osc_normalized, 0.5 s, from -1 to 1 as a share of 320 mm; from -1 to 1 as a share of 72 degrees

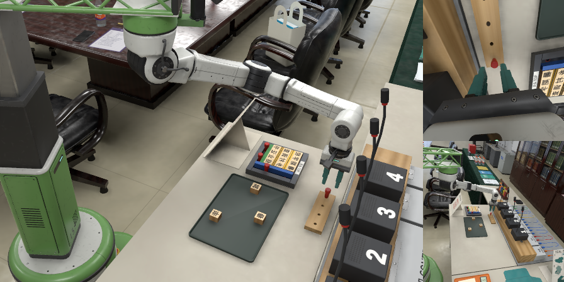R 899 -9 92, 0 0 -100, -92 40 0, 32. Base. Camera 514 -1065 1042, -1 80 -61, 100 3 3

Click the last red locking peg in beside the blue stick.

[-0.009, -0.002, -0.032, 0.000, 0.000, 0.000, 0.33, 0.000, 0.000, 0.000]
